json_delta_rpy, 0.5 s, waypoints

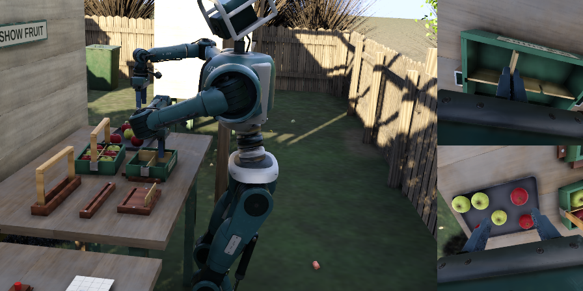R 433 -405 197, -1 0 -100, 12 99 0, 72. L 307 -130 57, 0 0 -100, 10 99 0, 3. Base. Camera 90 1670 685, 0 -95 -31, -100 -1 5

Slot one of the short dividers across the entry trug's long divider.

{"left": {"position": {"x": 0.0, "y": -0.3, "z": -15.5}, "rotation": {"roll": -0.1, "pitch": -0.1, "yaw": 0.0}, "grip": 0.00}}
